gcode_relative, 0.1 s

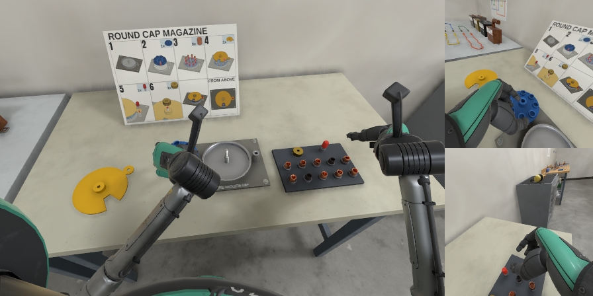R 517 -228 150, 61 35 -71, 49 -87 0, 14, tips 15 26 124, 15 67 125, 6 43 75, -10 40 66, -21 39 60. L 397 199 109, 68 -4 -74, -1 -100 5, 26, tips 15 -19 125, 15 -75 126, 7 -44 74, -10 -40 66, -21 -39 60. Base. Head 13 49. Camera 93 18 533, 61 15 -77, 23 -97 -1

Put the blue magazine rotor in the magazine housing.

T1 G91 G1 X1.2 Y0.4 Z-0.5 A0.0 B0.0 C0.0 S14.3
T2 G91 G1 X-5.3 Y11.9 Z-8.6 A-0.7 B-0.8 C1.2 S26.4
